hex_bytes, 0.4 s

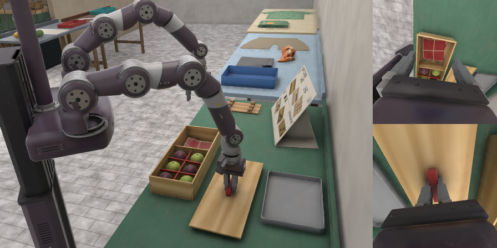R 131 769 975, 0 100 0, -93 0 36, 18. L 35 574 1364, 0 100 0, 95 1 -32, 93. Base. Camera 809, -2 46 89, 100 4 0

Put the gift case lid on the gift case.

8027FE4BA800800800FFF7FD7FD7FD800800800031800800800
